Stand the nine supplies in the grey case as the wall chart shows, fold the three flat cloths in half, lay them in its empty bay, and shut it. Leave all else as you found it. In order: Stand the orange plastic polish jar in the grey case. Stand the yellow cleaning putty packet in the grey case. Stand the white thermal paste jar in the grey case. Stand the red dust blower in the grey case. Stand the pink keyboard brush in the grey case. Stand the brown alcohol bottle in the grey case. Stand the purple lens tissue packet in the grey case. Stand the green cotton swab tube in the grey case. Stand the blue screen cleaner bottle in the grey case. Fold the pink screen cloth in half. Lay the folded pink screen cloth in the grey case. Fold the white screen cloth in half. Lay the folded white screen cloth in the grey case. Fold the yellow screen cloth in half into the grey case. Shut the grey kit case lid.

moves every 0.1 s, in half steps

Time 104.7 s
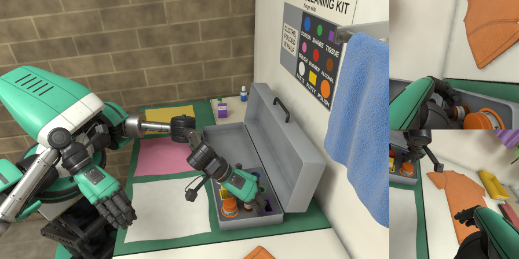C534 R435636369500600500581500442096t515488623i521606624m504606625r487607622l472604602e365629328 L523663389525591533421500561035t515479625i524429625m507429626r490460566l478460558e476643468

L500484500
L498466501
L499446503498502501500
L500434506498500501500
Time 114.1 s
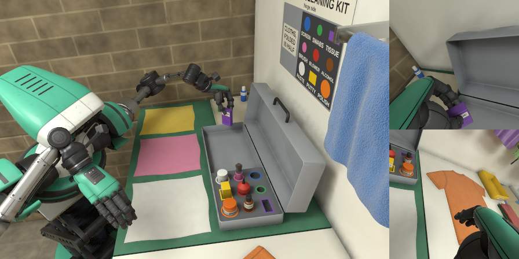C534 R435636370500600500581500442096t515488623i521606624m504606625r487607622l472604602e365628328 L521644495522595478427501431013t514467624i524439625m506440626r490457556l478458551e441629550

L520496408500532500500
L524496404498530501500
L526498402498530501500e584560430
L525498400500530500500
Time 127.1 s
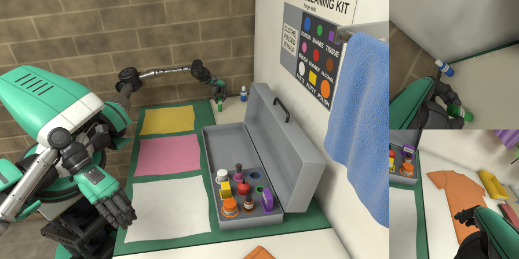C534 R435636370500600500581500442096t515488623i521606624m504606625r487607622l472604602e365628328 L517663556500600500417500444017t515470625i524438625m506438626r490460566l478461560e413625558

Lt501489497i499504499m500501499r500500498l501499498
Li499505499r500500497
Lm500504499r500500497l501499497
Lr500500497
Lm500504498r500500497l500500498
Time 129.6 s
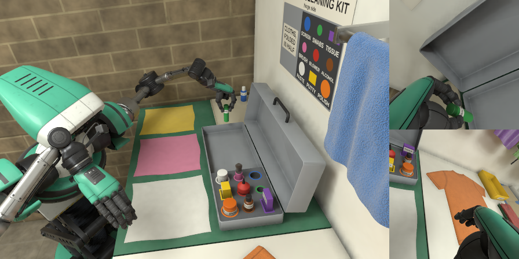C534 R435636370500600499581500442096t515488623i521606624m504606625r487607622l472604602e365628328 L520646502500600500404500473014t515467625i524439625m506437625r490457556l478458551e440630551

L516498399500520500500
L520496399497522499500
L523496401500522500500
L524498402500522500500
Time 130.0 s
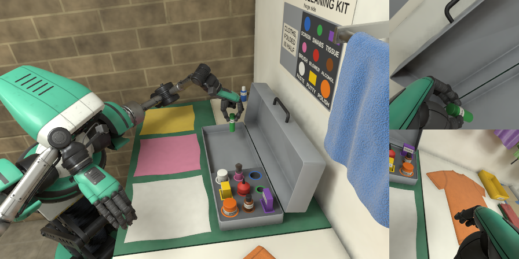C534 R435636370500600499581500442096t515488623i521606624m504606625r487607622l472604602e365628328 L524645481500600500401500488014t515467625i524439625m506437625r490457556l478458551e458641538

L525498400500522500500e563532421
L525496400499522498500
L523496401499522498500
L523498401499522498500
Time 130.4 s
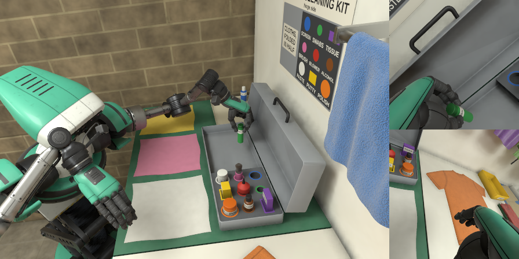C534 R435636370500600499581500442096t515488623i521606624m504606625r487607622l472604602e365628328 L529645460500600500400500504014t515467625i524439625m506437625r490457556l478458551e470647521

L523498401499522498500
L520498399499520498500
L519500400499518498500
L516502399499514498500
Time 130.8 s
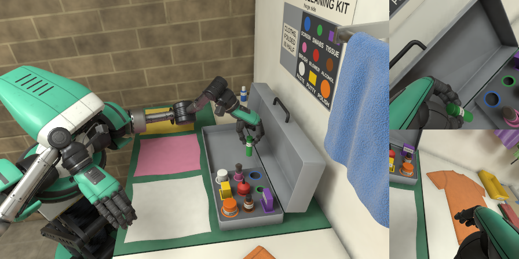C534 R435636370500600499581500442096t515488623i521606624m504606625r487607622l472604602e365628328 L534645439500600500402500518014t515467625i524439625m506437625r490457556l478458551e476647504

L514502400499510498500
L511502399497508497500
L510502399497508497500
L508508413499506496500
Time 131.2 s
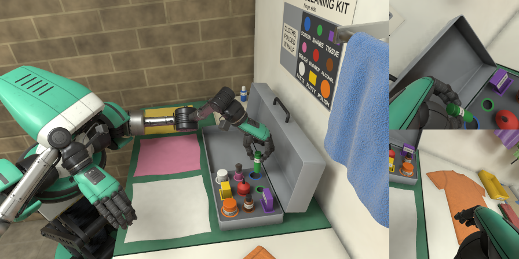C534 R435636369500600499581500442096t515488623i521606624m504606625r487607622l472604602e365628328 L536645418501600499403501525014t515467625i524439625m506437625r490457556l478458551e478645486

L508516432499504496500
L505526459
L502532484
L501528497e501512513
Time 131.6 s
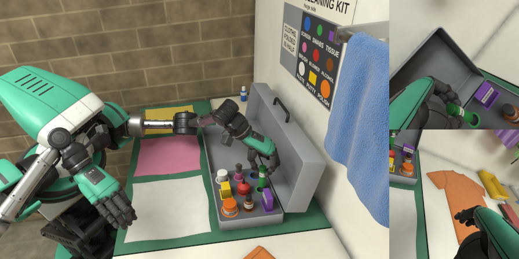C534 R435636369500600500581500442096t515488623i521606624m504606625r487607622l472604602e365629328 L537650408502600499404502527014t515467625i524439625m506437625r490457556l478458551e478646480

hold
hold
hold
hold
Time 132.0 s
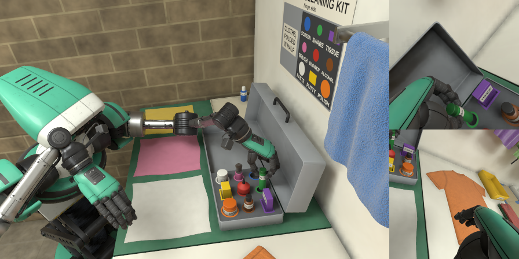C534 R435636369500600500581500442096t515488623i521606624m504606625r487607622l472604602e365629328 L537652408502600499404503527014t515467625i524439625m506437625r490457556l478458551e478646481

L498500501
L496502500
L491504499
L494506500
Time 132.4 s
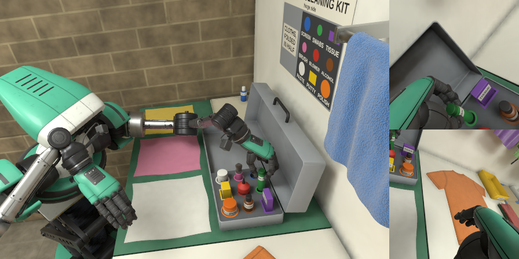C534 R435636369500600500581500442096t515488623i521606624m504606625r487607622l472604602e365629328 L536653408502600499404503527014t515467625i524439625m506437625r490457556l478458551e478647481

L496508501
L498510501
L500510500
L500510500
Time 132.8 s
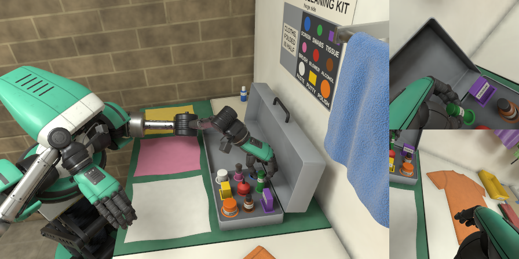C534 R435636369500600500581500442096t515488623i521606624m504606625r487607622l472604602e365629328 L536655408502600499404503527014t515467625i524439625m506437625r490457556l478458551e478648482

L500510500
L498508501
L498508501
L500510500
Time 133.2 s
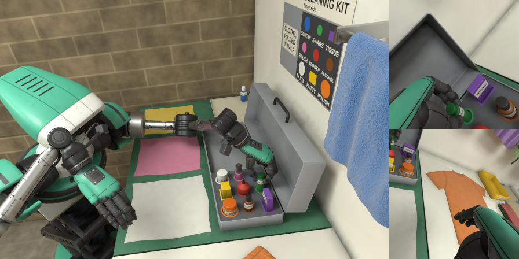C534 R435636370500600500581500442096t515488623i521606624m504606625r487607622l472604602e365629328 L536657408502600499404503527014t515467625i524439625m506437625r490457556l478458551e478649483

L500510500
L500510500
L500510500
L500510500
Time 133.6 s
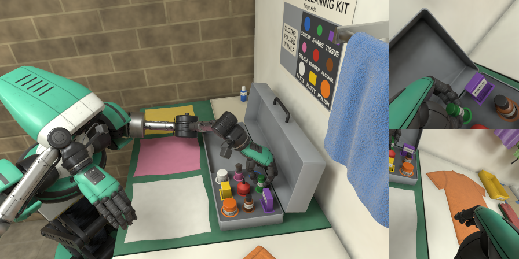C534 R435636370500600500581500442096t515488623i521606624m504606625r487607622l472604602e365629328 L536659408502600499404503527014t515467625i524439625m506437625r490457556l478458551e478651483

L498510501
L500500500
Lt502489497i499508498
hold
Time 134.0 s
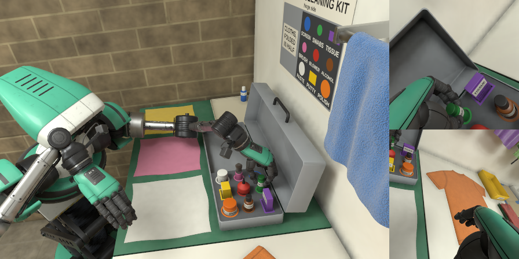C534 R435636369500600500581500442096t515488623i521606624m504606625r487607622l472604602e365629328 L536659408502600499404503527014t515467625i524439625m506437625r490457556l478458551e478651483

hold
L498500501
hold
Lt501491498i498507498m500504499
Lt501496499i499503499m500502499
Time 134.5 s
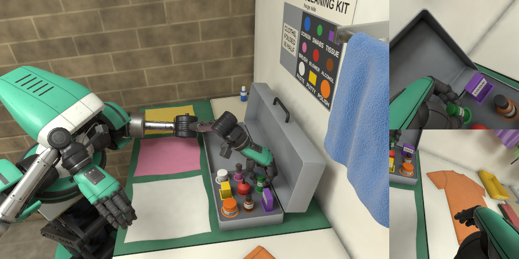C534 R435636369500600500581500442096t515488623i521606624m504606625r487607622l472604602e365629328 L536659408502600499404503527015t515468625i524439625m506437625r490457556l478458551e478651483

Lt500500499i500499500m500499500
Lt500501500
Lt500501500i500498500m500498500
Lt500502500i500498500m500497500
Lt500504500i500495500m500495500r500500501
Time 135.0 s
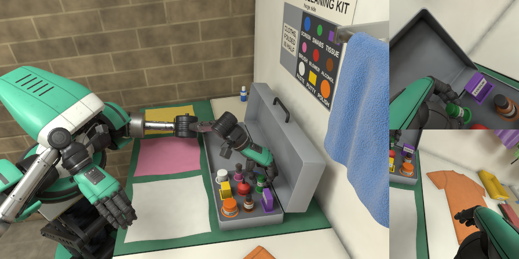C534 R435636369500600500581500442096t515488623i521606624m504606625r487607622l472604602e365629328 L536659408502600499404502527019t515470625i524436625m506434625r490457556l478458551e478651483

Lt500510500i500491500m500490500r500501502l500501501
Lt500513500i500488500m500488500r500502506l501502505
Lm500492501r500501504l500501504
Lm500498501l501502504
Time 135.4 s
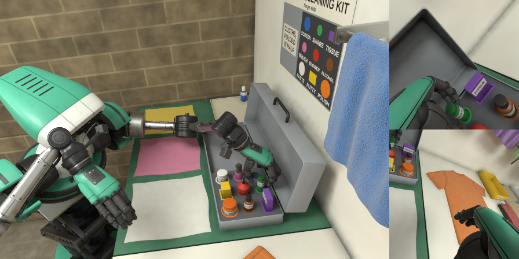C534 R435636370500600500581500442096t515488623i521606624m504606625r487607622l472604602e365629328 L536659408502600499404502527044t514482625i524424626m506422625r490459561l478460555e478651483

Lm500501500r500502503l501501504
Lr500502504l501501504
Ll500500502
Ll500500501
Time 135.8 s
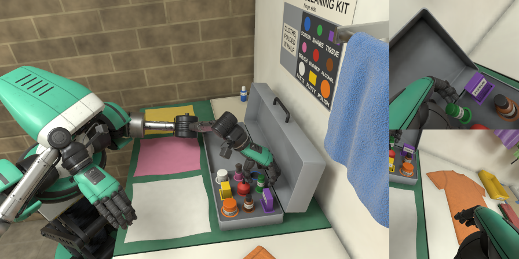C534 R435636370500600500581500442096t515488623i521606624m504606625r487607622l472604602e365629328 L536659408502600499404502527046t514484625i524423626m506423625r490461564l479461559e478651483

Lr500499501
hold
Lr500499501
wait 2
Le502486510
Le504470520
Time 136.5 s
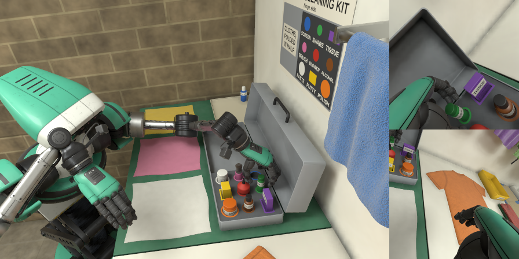C534 R435636369500600500581500442096t515488623i521606624m504606625r487607622l472604602e365629328 L536659408502600499404503527046t514484625i524423626m506423625r490460566l479461559e478650484

Le503460525
L498498501e503458523
Le500456522
Le499458520
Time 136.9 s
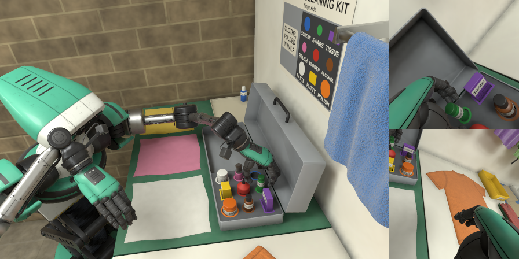C534 R435636369500600500581500442096t515488623i521606624m504606625r487607622l472604602e365629328 L536659408502600499404503527046t514484625i524423626m506423625r490460566l479461559e479641488

L500496500498502501500e498456516
Le497460514
hold
hold
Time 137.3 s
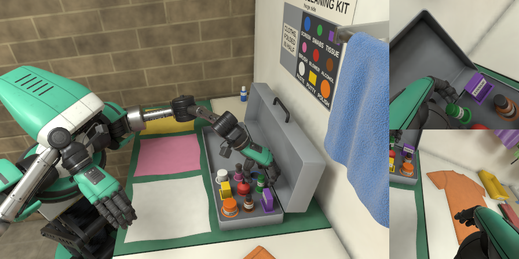C534 R435636370500600500581500442096t515488623i521606624m504606625r487607622l472604602e365629328 L536659408502600498404502527046t514484625i524423626m506423625r490460566l479461559e478634491

L500500500
hold
hold
L498484501
L498468501
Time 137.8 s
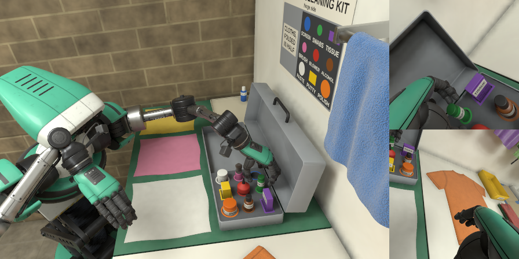C534 R435636370500600500581500442096t515488623i521606624m504606625r487607622l472604602e365629328 L536657408502600498404502527046t514484625i524423626m506423625r490460566l479461559e478634491

L499450503
L497442508e496470495
L493448531500496500500
L489462558500490500500
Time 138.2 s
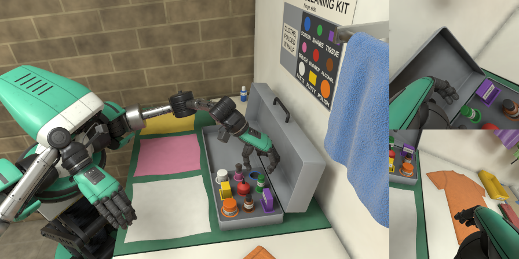C534 R435636369500600500581500442096t515488623i521606624m504606625r487607622l472604602e365628328 L535647412502600498403502525046t514484625i524423626m506423625r490460566l479461559e477629491

L485484581501484502500
L483494593501482502500
L481500600501482502500
L480500602501482502500
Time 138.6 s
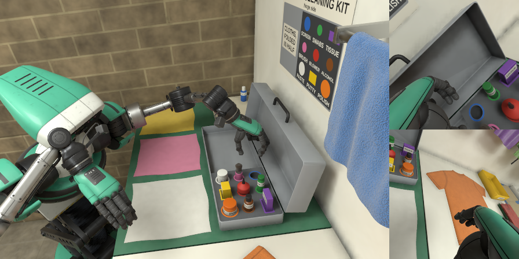C534 R435636369500600500581500442096t515488623i521606624m504606625r487607622l472604602e365628328 L532646431502600498401502513046t514484625i524423626m506423625r490460566l479461559e475630506

L480500601501482502500
L480500601501482502500
L480502601501482502500
L480502602501482502500
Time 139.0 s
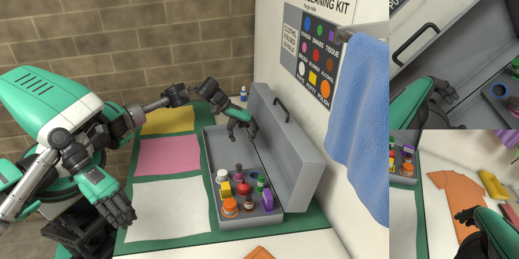C534 R435636369500600500581500442096t515488623i521606624m504606625r487607622l472604602e365628328 L528646452502600498400502500046t514484625i524423626m506423625r490460566l479461559e469633521

L480502602503480503500
L480502601503480503500
L480502601501482502500
L481502600501482502500
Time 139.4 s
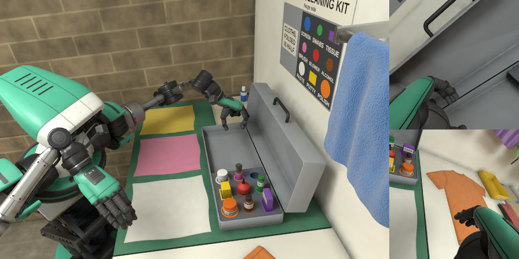C534 R435636369500600500581500442096t515488623i521606624m504606625r487607622l472604602e365628328 L524647473501600499401501487046t514484625i524423626m506423625r490460566l479461559e461636535

L484502601501482502500
L488502599501482502500
L497500600503480501500
L507502598505480502500e468512528
